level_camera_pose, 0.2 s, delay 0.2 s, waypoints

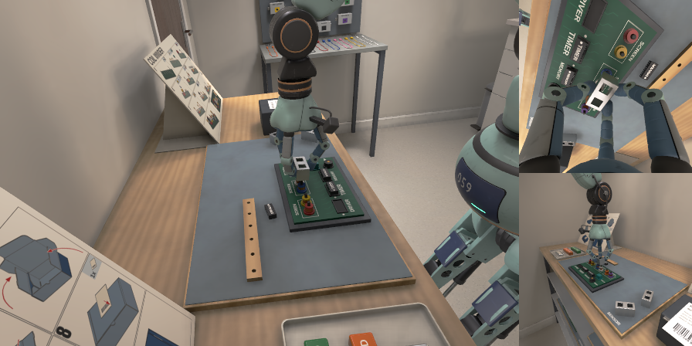R 46 335 562, 0 100 0, -100 0 -9, 26, tips 0 -24 146, 16 12 144, -15 12 144. Base. Camera 417, -5 52 85, 100 9 0
R512584391500600500400500491026t500500500i500500500m500500500 B500500500

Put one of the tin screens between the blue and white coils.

R512587391500600500400500491013t500511496i494493497m506492496 B499499500
